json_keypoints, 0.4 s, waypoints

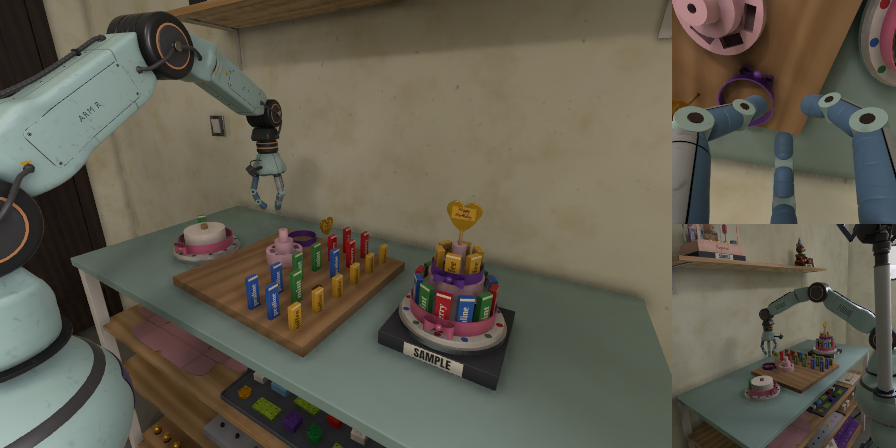R 618 119 1007, 2 -1 -100, 29 96 -1, 34, tips 0 -25 147, 22 12 147, -22 12 147. Base. Camera -73 -555 1286, 79 51 -34, 55 -84 0
{"arm": {"points": [615.4, 120.8, 1127.1, 610.0, 93.3, 1007.3, 625.8, 144.7, 1006.9], "thumb": [0.0, -25.0, 146.5], "index": [21.6, 12.2, 146.9], "middle": [-21.6, 12.2, 146.9]}, "base": [0.0, 0.0, 0.000]}

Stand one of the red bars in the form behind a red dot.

{"arm": {"points": [655.9, -36.4, 1126.9, 657.3, -64.1, 1007.1, 665.7, -10.5, 1007.1], "thumb": [0.0, -24.8, 146.5], "index": [21.4, 12.1, 146.9], "middle": [-21.4, 12.2, 147.0]}}
